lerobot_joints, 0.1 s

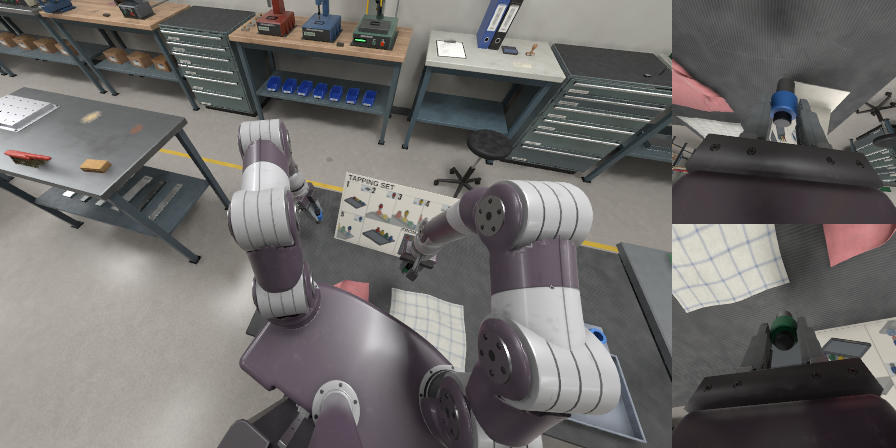R joints -28 26 28 107 1 19 15, 361 -29 153, -1 0 -100, -20 98 0, 36. L joints 39 25 49 76 29 45 -140, 384 357 145, 8 -38 -92, 98 22 0, 36. Torso joints 832. Base. Camera 2 38 853, 46 27 -85, 51 -86 0
{"right_j1.pos": -27.7, "right_j2.pos": 26.2, "right_j3.pos": 28.0, "right_j4.pos": 106.8, "right_j5.pos": 1.2, "right_j6.pos": 19.1, "right_j7.pos": 15.0, "right_grip.pos": 38, "left_j1.pos": 39.4, "left_j2.pos": 24.9, "left_j3.pos": 49.2, "left_j4.pos": 76.0, "left_j5.pos": 29.4, "left_j6.pos": 44.5, "left_j7.pos": -140.5, "left_grip.pos": 38, "t1.pos": 831.8, "forward.pos": 0.0, "left.pos": 0.0, "turn_left.pos": 0.0}

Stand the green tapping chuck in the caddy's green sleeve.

{"right_j1.pos": -20.8, "right_j2.pos": 29.5, "right_j3.pos": 25.9, "right_j4.pos": 101.9, "right_j5.pos": -0.1, "right_j6.pos": 22.6, "right_j7.pos": 9.4, "right_grip.pos": 25, "left_j1.pos": 38.4, "left_j2.pos": 14.8, "left_j3.pos": 55.0, "left_j4.pos": 85.8, "left_j5.pos": 35.2, "left_j6.pos": 38.6, "left_j7.pos": -141.7, "left_grip.pos": 25, "t1.pos": 832.0, "forward.pos": 0.1, "left.pos": -0.1, "turn_left.pos": 0.0}
